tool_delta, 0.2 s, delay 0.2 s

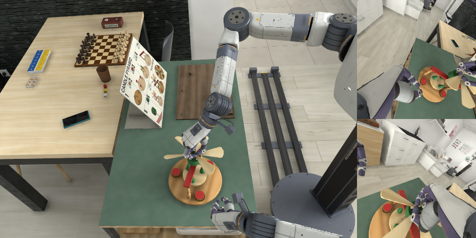R -14 882 552, -3 99 -15, -89 -10 -44, 0, tips 18 36 106, 20 53 108, 7 44 65, -10 42 58, -22 41 53. L 64 890 375, 0 57 82, 87 -41 28, 0, tips 15 -37 124, 16 -57 126, 6 -44 74, -10 -40 66, -22 -39 59. Base. Camera 1084, -7 77 64, 100 9 0

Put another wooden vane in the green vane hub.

R499499499502501487500t501503499i501496497m500500501r500500500l501499501 L500500500t500500500i500500500m500500500r500500499l500500500 B500500500
